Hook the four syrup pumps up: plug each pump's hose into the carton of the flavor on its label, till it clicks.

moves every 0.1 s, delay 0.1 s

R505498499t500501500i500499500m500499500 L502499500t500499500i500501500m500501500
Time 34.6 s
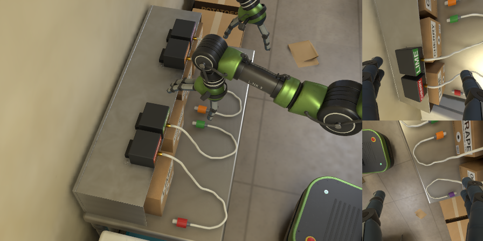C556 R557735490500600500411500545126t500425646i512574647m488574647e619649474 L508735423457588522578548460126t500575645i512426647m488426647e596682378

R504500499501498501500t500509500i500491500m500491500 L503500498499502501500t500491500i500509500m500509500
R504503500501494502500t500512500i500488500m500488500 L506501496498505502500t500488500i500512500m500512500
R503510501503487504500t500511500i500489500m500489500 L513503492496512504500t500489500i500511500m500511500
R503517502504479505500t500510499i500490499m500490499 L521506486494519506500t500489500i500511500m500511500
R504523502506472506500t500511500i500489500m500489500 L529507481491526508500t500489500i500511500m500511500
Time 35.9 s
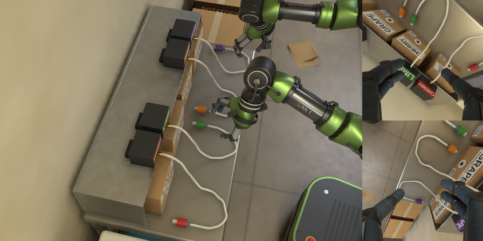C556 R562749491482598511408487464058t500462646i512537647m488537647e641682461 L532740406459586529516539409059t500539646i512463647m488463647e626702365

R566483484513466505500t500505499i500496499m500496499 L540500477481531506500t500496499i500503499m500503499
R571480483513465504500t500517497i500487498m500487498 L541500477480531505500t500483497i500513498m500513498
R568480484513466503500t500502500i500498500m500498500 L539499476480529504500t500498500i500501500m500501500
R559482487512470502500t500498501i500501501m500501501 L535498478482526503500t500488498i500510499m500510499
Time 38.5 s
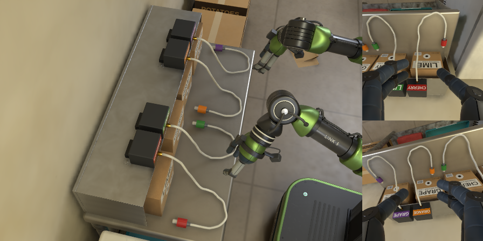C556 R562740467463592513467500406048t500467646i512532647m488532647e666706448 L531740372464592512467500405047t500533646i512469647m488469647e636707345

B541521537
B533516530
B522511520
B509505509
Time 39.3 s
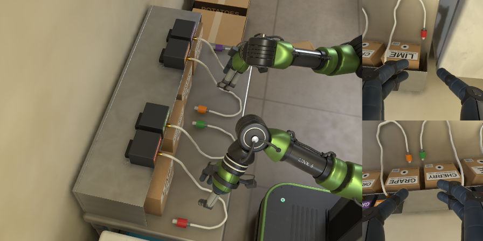C556 R536739451462592509478500403048t500467646i512532647m488532647e637707443 L516739353462592508478500402047t500533646i512469647m488469647e620707337

hold
hold
hold
hold
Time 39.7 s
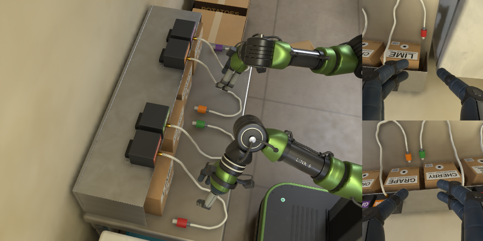C556 R535740451462592509478500403048t500467646i512532647m488532647e636706443 L515740353463592508478500402047t500533646i512469647m488469647e619707337

hold
hold
hold
hold
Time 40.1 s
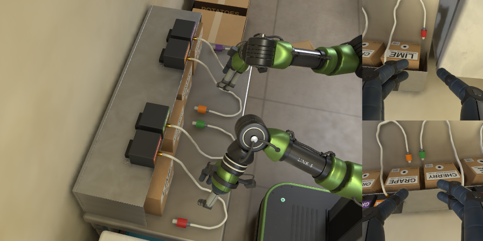C556 R536740451462592509478500403048t500467646i512532647m488532647e636706443 L516740353462592508478500402047t500533646i512469647m488469647e620707337

hold
R501502500 L501502500
R502507500e500508500 L502507500e500508500
R502515500e500516500 L502515500e500516500
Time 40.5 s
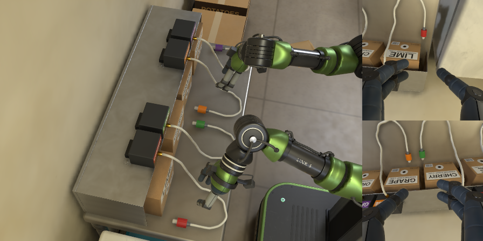C556 R535740451462592509478500403048t500467646i512532647m488532647e636706443 L515740353462592508478500402047t500533646i512469647m488469647e619707337

R502523500e500524500 L502523500e500524500
R501530500e500527500 L501530500e500527500
R500533500e500528500 L500533500e500528500
R501532500e500528500 L501531500e500528500
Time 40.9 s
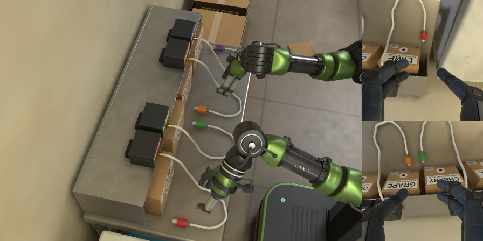C556 R535746451462592509478500403048t500467646i512532647m488532647e636713443 L515747353462592508478500402047t500533646i512469647m488469647e620713337

R501529500e500528500 L501529500e500528500
R501527500e500528500 L502528500e500528500
R501527500e499528500 L501527500e499528500
R501527500e499528500 L501527500e499528500
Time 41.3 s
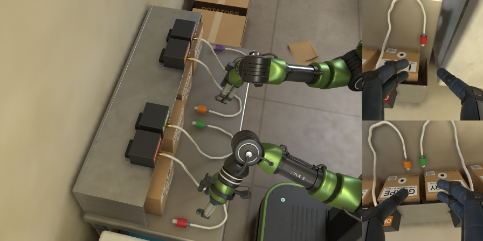C556 R535758451462592509478500403048t500467646i512532647m488532647e636722443 L515758353462592508478500402047t500533646i512469647m488469647e620722337

R501527500e499528500 L501527500e499528500
R501527500e499528500 L501527500e499528500
R501527500e499528500 L501527500e499528500
R501527500e499528500 L501527500e499528500
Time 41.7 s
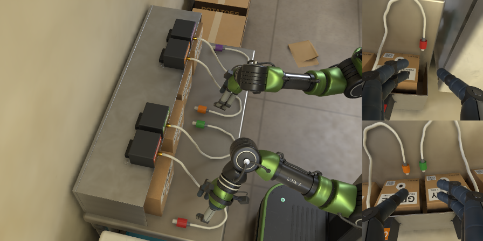C556 R535767451462592509478500403048t500467646i512532647m488532647e636731443 L515767353462592508478500402047t500533646i512469647m488469647e620731337

R501526500e499528500 L501527500e499528500
R501526500e499528500 L501527500e499528500
R501524500e499528500 L501524500e499528500
R501519500e498526500 L501518500e498526501
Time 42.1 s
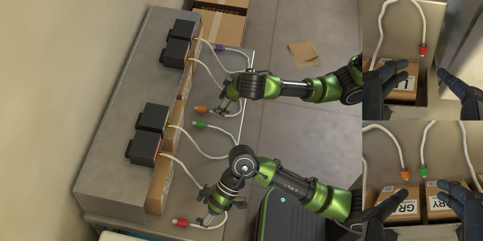C556 R535776451462592509478500403048t500467646i512532647m488532647e636740443 L515776353462592508478500402047t500533646i512469647m488469647e620740337

R501511500e498518500 L501511500e498518501
R501505500
hold
hold
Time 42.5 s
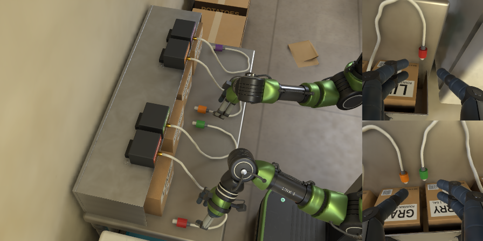C556 R535779451462592509478500403048t500467646i512532647m488532647e636746443 L515780353462592508478500402047t500533646i512469647m488469647e620747337

hold
R498506500 L499505500
R495513501 L496512501
R488526502500499500500 L490525502
R483537502 L485537503500499500500
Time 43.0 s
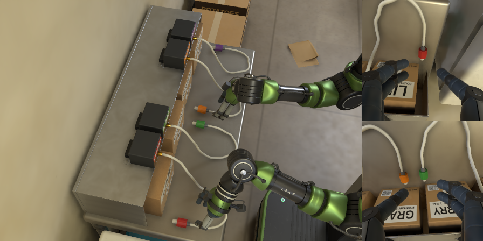C556 R535781451462592509478500402048t500467646i512532647m488532647e636746443 L515781353462592508478500402047t500533646i512469647m488469647e619747337

R479545503 L481545504
R478547503500499501500 L481547504
R482540502 L485539504
R487529501 L490528503
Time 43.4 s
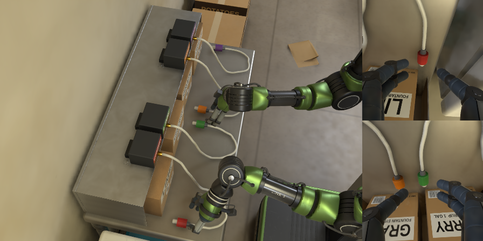C556 R529792452462592508479500402048t500467646i512532647m488532647e631746442 L510792354463592508479500402047t500533646i512469647m488469647e615747338

R493516501500499500500 L495515502
hold
hold
hold
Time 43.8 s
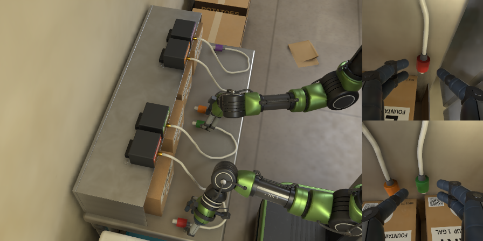C556 R525802453462592508480500402048t500467646i512532647m488532647e628745442 L506801355463592508479500402047t500533646i512469647m488469647e613746339

hold
hold
hold
R500499500 L500500500
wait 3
R499504500t500503500i500497500m500497500 L499503500t500499500i500501500m500501500
R497508500t500507499i500495499m500495499 L497508500500499500500t500494499i500505499m500505499
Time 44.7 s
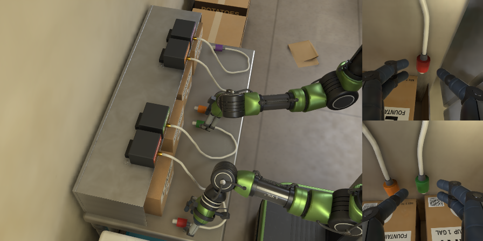C556 R524802453462592508480500402048t500467646i512532647m488532647e628745442 L506802355462592508479500402047t500533646i512469647m488469647e612746339

R494516501t500503500i500497500m500497500 L494516501t500497500i500502500m500502500
R492522502500500501500t500508498i500493499m500493499 L491522501t500492498i500507499m500507499
R492522502t500498500i500500501m500500501 L492522501500500501500t500501500i500500501m500500501
R494518502i500501500m500501500 L493517501i500499500m500499500
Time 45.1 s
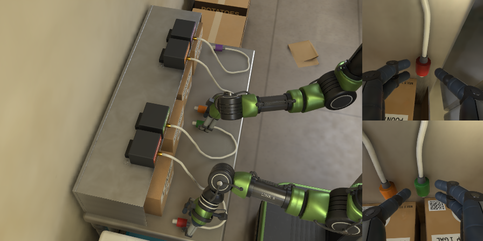C556 R523806453462592508480500402039t500472645i512528646m488528646e626745442 L504806355463592508480500402040t500529645i512472646m488472646e610746340

R496510501t500496501 L496510501
R499505500
hold
Rt500504500i500496500m500496500 L501500500t500497500i500504500m500504500
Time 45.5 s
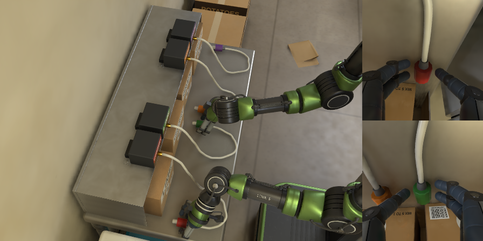C556 R521811453461592508480500402042t500470645i512529646m488529646e623744442 L502810356462592508480500402042t500530645i512471647m488471647e608746341

Rt500505500 Lt500496500i500505500m500505500
Rt500505500i500496500m500495500
Rt500505500i500496500m500495500 Lt500496500i500505500m500505500
Rt500505500i500496500m500495500 Lt500496500i500505500m500505500
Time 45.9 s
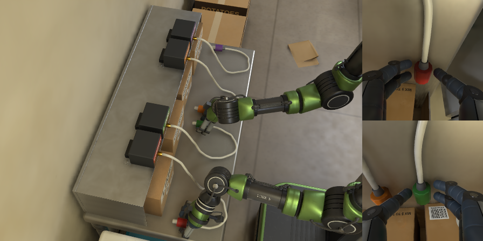C556 R521811453461592508480500402035t500474645i512526646m488525646e623744442 L502811356462592508480500402035t500527645i512475646m488475647e608746341

Rt500505500i500496500m500495500 Lt500496500m500505500
Rt500505500i500496500m500495500 Lt500496500i500505500m500505500
Rt500499500i500496500m500501500 Lt500499500i500505500m500505500
Rt500499500i500496500m500501500 Lt500501500i500501500m500499500
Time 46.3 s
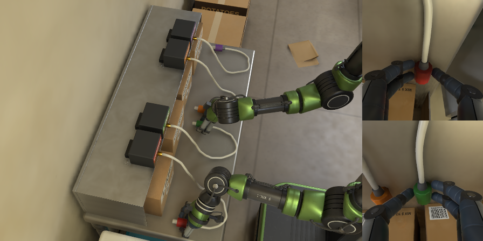C556 R521811453461592508480500402027t500478646i512523646m488522647e623744442 L502811356462592508480500402028t500523645i512479646m488479647e608746341

Rt500507497i500496499m500494498 Lt500489496i500508497m500508497
Rt500521492i500488496m500485495 Lt500477490i500516493m500517493
Rt500530485i500480492m500477491 Lt500469484i500523490m500524489
Rt500530485i500477491m500475490 Lt500471486m500524490
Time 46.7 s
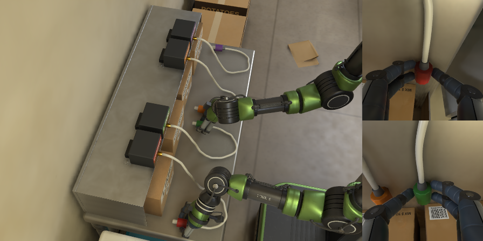C556 R521811453461592508480500402025t500479645i512521646m488521646e623744442 L502811356462592508480500402024t500522644i512481646m488481646e608746341

Ri500476490
Rm500474489
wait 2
R502494502 L503497500504499499500
R504489505499501500500 L506495500508500498500
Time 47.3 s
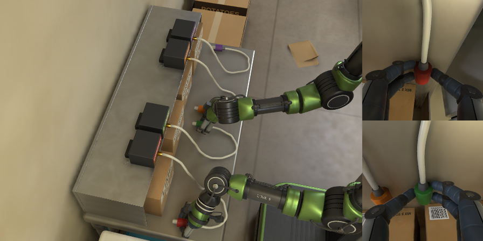C556 R521811453461592508480500402023t500481644i512521646m488521646e623744442 L502811356462592508480500402023t500520643i512481646m488481646e608746341

R506484511493501501500 L511490499515500497500t500475489i500521491m500522491
R507482515487501502500 L516485498522500496500t500481493i500517494m500518494
R507484516484501503500 L519481498528500495500t500482493i500516494m500517494
R506489514485501503500 L522479499532500494500
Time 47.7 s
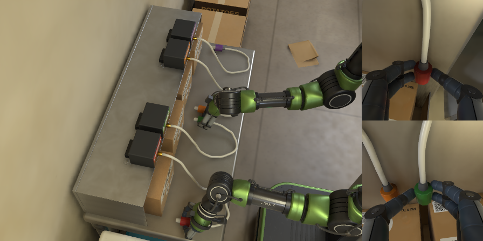C556 R522807456461592503479494402023t500481644i512521646m488521646e626745443 L505808356465591520480514403023t500521644i512481646m488481646e611746339

R504494509490501502500 L522479501534501494500t500481493
Rt500527487 L522480505535501494500
L522481514533501495500t500478492i500519493m500519493
L523482525530500495500t500481493i500516494m500517494
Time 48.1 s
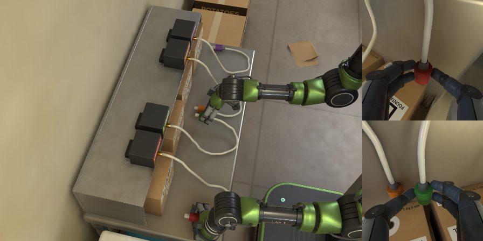C556 R523804459458590491478480404023t500481644i512521646m488521646e629745445 L513801357472578555483553417023t500521644i512481646m488481646e617747337

L523486543523500496500
L523490559516500497500
L522494571511501498500
L521496577509501498500t500479492i500517493m500518493
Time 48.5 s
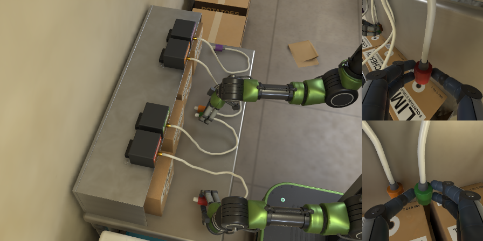C556 R523804459458590491478480404023t500481644i512521646m488521646e629745445 L519797368475565572486571431023t500521644i512481646m488481646e622747337

L520498578508501498500t500477490i500520492m500521492
R501499500 L519498578508500498500t500474488i500522491m500523490
L519498578508500499500t500473487i500523490m500524490
R501499500499499500500 L518499579508500499500
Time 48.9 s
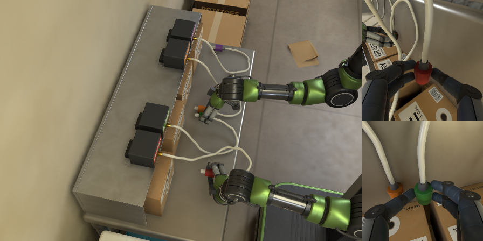C556 R523804459458590491478480404023t500481644i512521646m488521646e629745445 L527796396477558578487578439023t500521644i512481646m488481646e624747336

L514500579509501499500
L507502577509501498500
L490508566507502499500
L471513551505502500500
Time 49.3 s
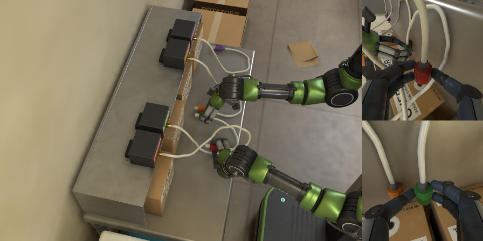C556 R523804459458590490479480404023t500481644i512521646m488521646e629745445 L531796418478552583488583445023t500521644i512481646m488481646e619747337

L456516533503503501500
L450515518
L456511507500502502500
L466506501
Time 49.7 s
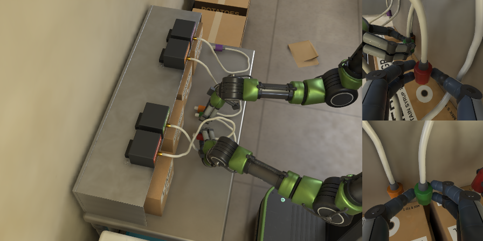C556 R523804459458590490479479404023t500481644i512521646m488521646e629745445 L518802432481548586487585450023t500521644i512481646m488481646e605745347

L480503499
hold
Rt500526488i500475489
L499499499
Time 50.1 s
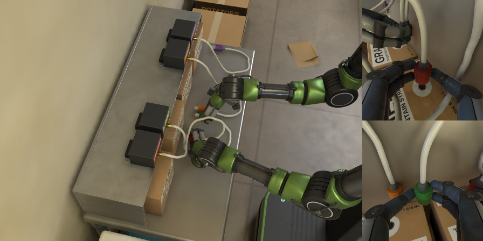C556 R523804459458590490479479404023t500481644i512521646m488521646e629745445 L511803433481548586485585450023t500521644i512481646m488481646e597743350

hold
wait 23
Rt500525489i500475488m500473488
hold
hold
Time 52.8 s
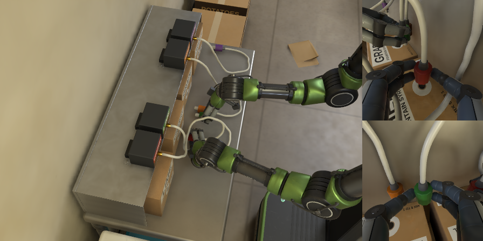C556 R523804459458590490479479404023t500481644i512521646m488521646e629745445 L511803432480548586485585449023t500521644i512481646m488481646e597743350

hold
hold
hold
Rt500527488i500476489m500475489
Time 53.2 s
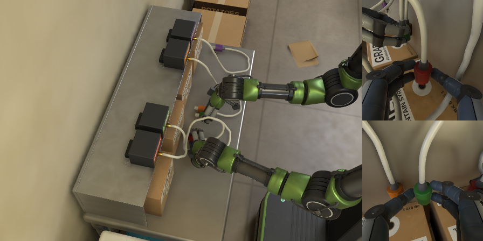C556 R523804459458590490479479404023t500480644i512520645m488520646e629745445 L511803432480548586485585449023t500521644i512481646m488481646e597743350

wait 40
L498500500
L494500500
L490500501500500499500
L488500501
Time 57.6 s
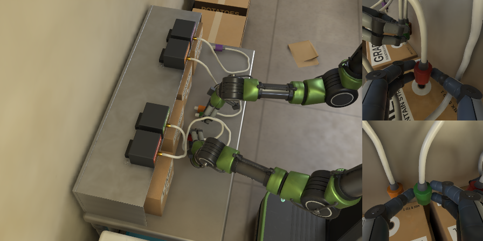C556 R523804459458590490479479404023t500480645i512520645m488520646e629745445 L510803433480548586485585449023t500520644i512481646m488481646e597743351

L488499502
L489499502
L490499502
L490499502
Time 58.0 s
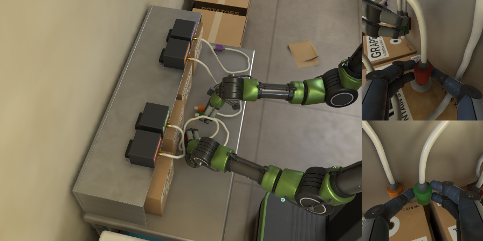C556 R523804459458590490479479404023t500480645i512520645m488520646e629745445 L506803433481548586486585449023t500520644i512481646m488481646e593741353

L490499502
L488499502
L489499502
L489499502
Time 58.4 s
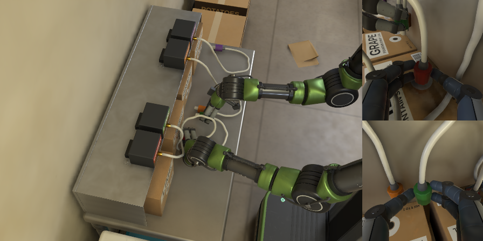C556 R524804459458590490479479404023t500480645i512520645m488520646e629745445 L504803434481548586486585449023t500520644i512481646m488481646e590740354

L489499502
L491499502
hold
hold
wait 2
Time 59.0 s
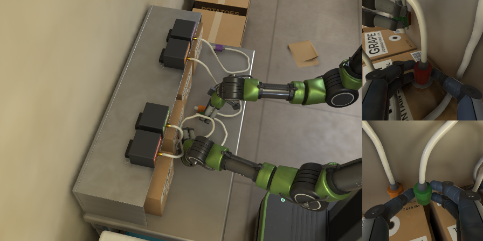C556 R524804459458590490479479404023t500480645i512520645m488520646e629745445 L503803434481548586486585449023t500520643i512481646m488480646e588739355

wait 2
L497499501
L500499500
L502499499
L504499499
hold
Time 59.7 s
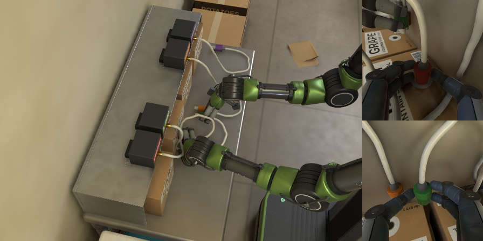C556 R523804459458590490479479404023t500480645i512520645m488520646e629745445 L503803434481548586486585449023t500520643i512481646m488481646e589740354

hold
hold
hold
hold
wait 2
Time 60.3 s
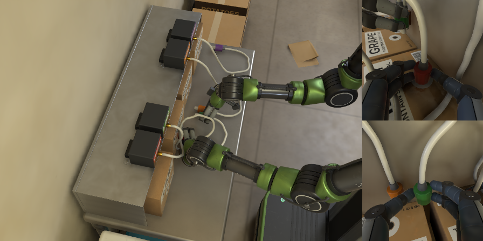C556 R523804459458590490479479404023t500480645i512520645m488520646e629746445 L503803434480548586486585449023t500520644i512481646m488481646e590740354

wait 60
L501499500500500500500
hold
hold
hold
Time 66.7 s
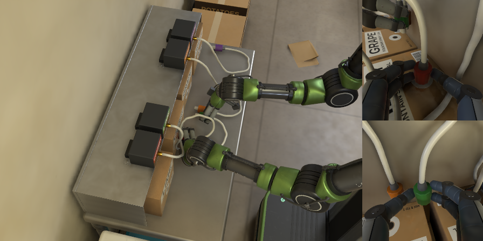C556 R523804459458590490479479404023t500480645i512520645m488520646e630746445 L503803434480548585486585449023t500520644i512481646m488481646e590740354

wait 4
Li500522491m500523491
Lt500481492i500515494m500515494
Lt500499499i500499499m500500499
Lt500511502i500489501m500489501
Lt500513502i500487501m500487501
Lt500514502i500487501m500486501
Lt500511501i500494500m500489500
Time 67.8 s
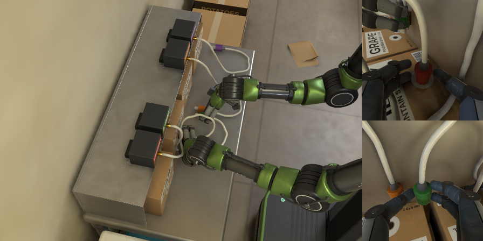C556 R523804459458590490479479404023t500480645i512520645m488520646e629745445 L503803434480548585486585449040t500529645i512471647m488472647e590740354

Lt500509501
R502499500 L501500498m500495499
R508498498497500501500 L505497494i500501500m500498499
R517496496493500502500 L511493488t500503500
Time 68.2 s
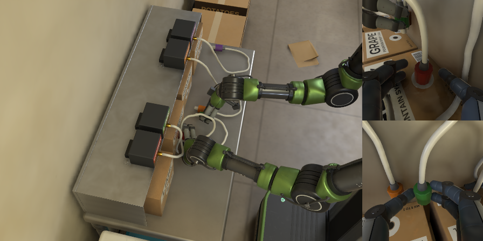C556 R524804459458590490479479404023t500480645i512520645m488520646e629745445 L503803434480548585486585449054t500536646i512467647m488464646e590740354

R533494492485500503500 L519487481t500502500m500501500
R549491487478500505500 L526480475t500501500
R563489484472500506500 L536472471t500500499m500503501
R569487480468500507500 L545466469t500499500
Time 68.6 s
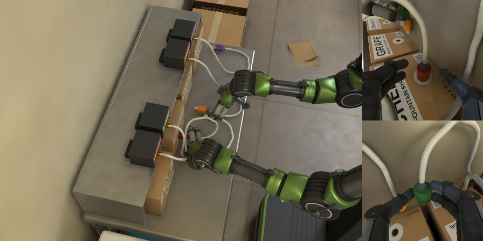C556 R534803456454585475479463410023t500480645i512520645m488520646e639747445 L509799428480548585486585449054t500537646i512468647m488464646e596743350

R565487473467499507500 L552461467t500498499m500503500
R556488464468499507500 L554459463500501500500t500497500
R537490449476499505500 L550460455495500502500m500502500
R518493435483499503500 L542463447489500504500t500498500m500501500
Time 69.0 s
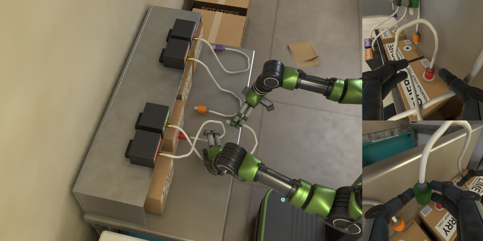C556 R554799446448568448484432428023t500480645i512520645m488520646e661745440 L525787417480549585486584448050t500534645i512468647m488467646e613746340

R503496426489499502500 L531468438481499507500t500499500
R494498422492500502500 L521473431475498508500
R490499420494500501500 L513477426472497510500
R488499419494500501500 L509479424470496510500
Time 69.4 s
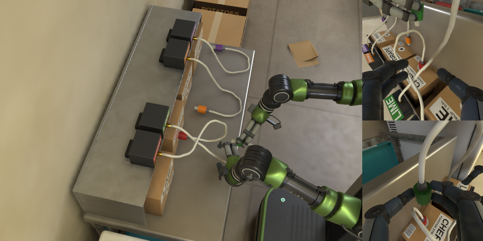C556 R555797423446559440486424437023t500480645i512520645m488520646e668744443 L534778397475563573481571432048t500533645i512468647m488468647e627746333

R488498419494499501500 L508481423470496510500
R487498418494499502500 L507481423469496510500
R486499418494499502500 L507482423469497510500
R482499420494499502500 L506482424469497510500
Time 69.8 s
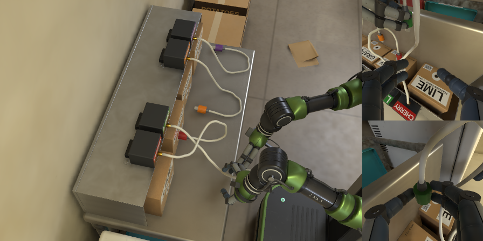C556 R550797397445555436487420442023t500480645i512520645m488520646e661745449 L535773372464580548477543413048t500533645i512468647m488468647e636745331

R471501429494500501500 L507483427471497510500
R459503441495500501500 L506485433473496509500
R446507462496500501500 L505488446478497508500
R438508482498500501500 L503491462484498506500
